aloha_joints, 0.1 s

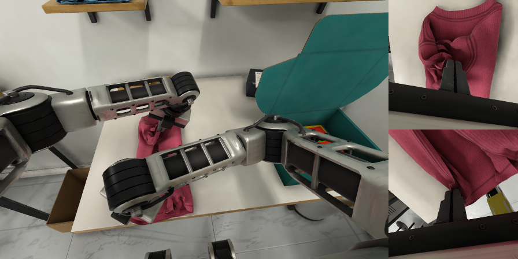R joints 57 1 -91 113 -135 92 140, 255 115 815, 16 23 -96, -51 -81 -28, 3. L joints 73 6 -91 76 -126 101 58, 494 48 822, 23 39 -89, -17 -89 -43, 2. Torso joints 380. Base. Head -8 50. Camera 116 -11 1248, 64 -9 -77, -14 -99 0
[1.282, 0.098, -1.596, 1.324, -2.198, 1.754, 1.006, 0.02, 0.988, 0.012, -1.586, 1.971, -2.355, 1.603, 2.440, 0.02, 0.380, 0.000, 0.000, 0.000, -0.139, 0.874]

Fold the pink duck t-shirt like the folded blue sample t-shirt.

[1.282, 0.098, -1.596, 1.324, -2.198, 1.755, 1.005, 0.00, 0.971, 0.019, -1.577, 1.972, -2.366, 1.608, 2.482, 0.00, 0.380, 0.000, 0.000, 0.000, -0.139, 0.874]
